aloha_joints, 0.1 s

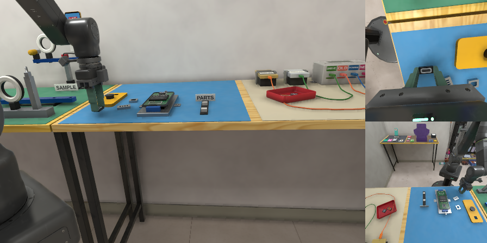R joints -35 30 102 0 48 93, 430 177 893, 0 0 -100, 85 53 0, 37. Torso joints 417. Camera 23 -518 1100, 72 61 -35, 63 -78 -6
[-0.607, 0.519, 1.786, -0.003, 0.838, 1.625, 0.33, 0.417]

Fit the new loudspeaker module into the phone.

[-0.580, 0.467, 1.748, -0.003, 0.928, 1.689, 0.28, 0.417]
